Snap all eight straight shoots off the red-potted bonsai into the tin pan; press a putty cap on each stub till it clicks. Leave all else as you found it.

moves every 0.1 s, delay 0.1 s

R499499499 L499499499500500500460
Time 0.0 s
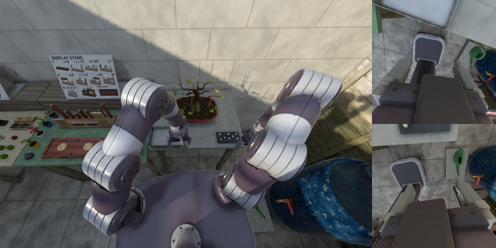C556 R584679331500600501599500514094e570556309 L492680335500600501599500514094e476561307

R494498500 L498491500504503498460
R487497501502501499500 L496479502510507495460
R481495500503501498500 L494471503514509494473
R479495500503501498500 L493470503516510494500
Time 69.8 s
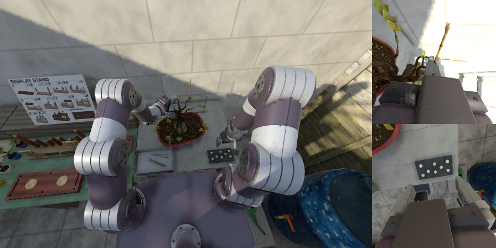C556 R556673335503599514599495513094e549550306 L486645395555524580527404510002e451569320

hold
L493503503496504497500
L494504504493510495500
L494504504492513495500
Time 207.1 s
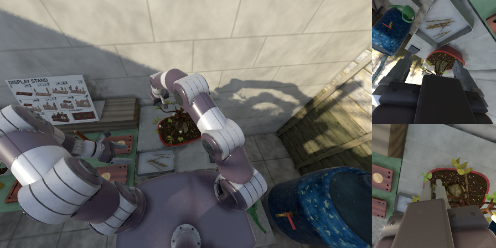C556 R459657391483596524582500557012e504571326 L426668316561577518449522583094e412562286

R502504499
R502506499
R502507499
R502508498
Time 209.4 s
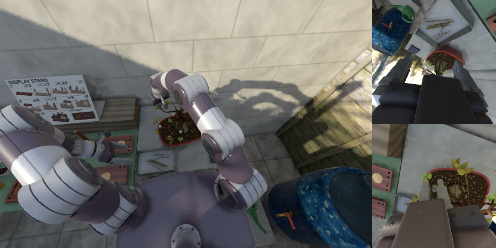C556 R459656391483596524582500557018e505572326 L426668316561577518449522583094e412562286

R525473483502505502500
R535480475503506503500
R540485471503507503500
R542489470502508503500
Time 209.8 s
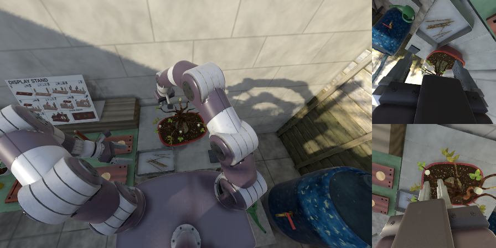C556 R470647383482594529586501551018e511558318 L426668316561577518449522583094e412562287

R542490470502508503500
R542490470503508503500
R543489470503509503527
R543489470503510503500
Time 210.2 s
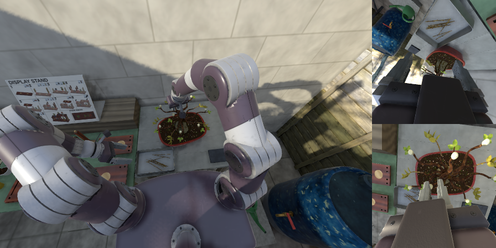C556 R487642372481591536591503541018e522546306 L426668316561577518449522583094e412562287

R543490470503510503540
R543490470503511503500
R543490471503511503524
R538491474503510502500
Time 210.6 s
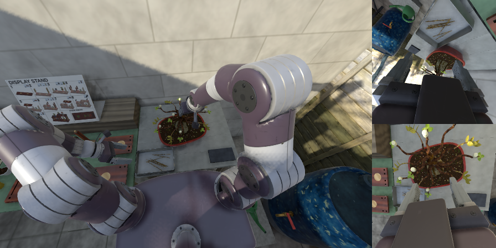C556 R504638360482588543596507527085e533538292 L426668317561577518449522583094e412562287

R532493478502509502500
R520496487501506501500
hold
hold
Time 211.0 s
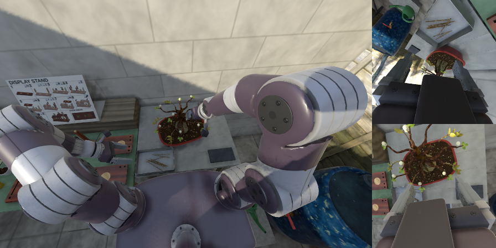C556 R514636353484586548598509517094e539535281 L426668317561577518449522583094e412562287

hold
hold
hold
hold
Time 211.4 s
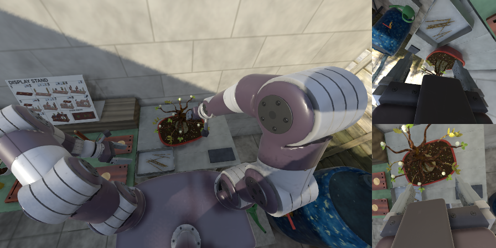C556 R514636353484587547598509517094e539535281 L426668317561577518449522583094e412562287

hold
hold
hold
hold
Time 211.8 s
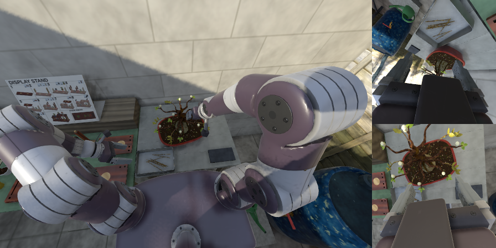C556 R514636353484587547598508517094e539535281 L426668317561577518449522583094e412562287

hold
hold
hold
hold
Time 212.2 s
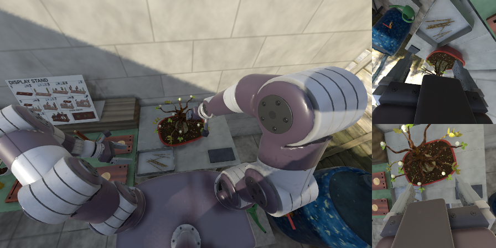C556 R514636353484587547598508517094e539535281 L426668317561577518449522583094e412562287

done
